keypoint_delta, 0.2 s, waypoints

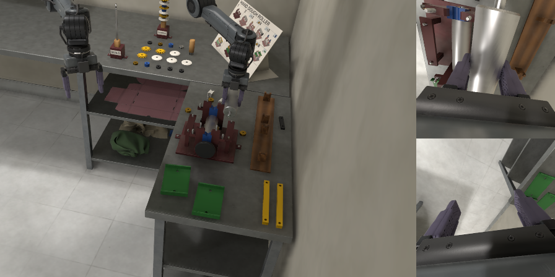R -325 772 1158, 8 98 -16, 90 0 44, 94. L 184 888 1347, 0 100 1, 99 0 -15, 49. Base. Camera 1084, 6 62 78, 99 -10 0

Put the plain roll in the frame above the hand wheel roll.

R501500499500500500499500502 L432513479489501499509501496 B500500500
